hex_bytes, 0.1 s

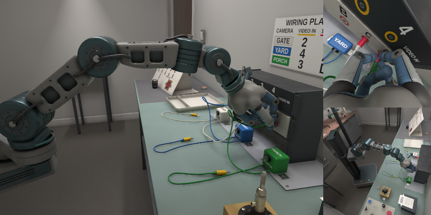R 306 276 603, 66 74 8, 12 0 -99, 8, tips 0 -13 158, 20 0 157, 0 14 159, 24 0 98. Base. Camera 393, -1 34 94, 100 3 0

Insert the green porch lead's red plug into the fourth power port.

811803813800800800FFF80080D7FD7F180080E80080D80D800800800800800800
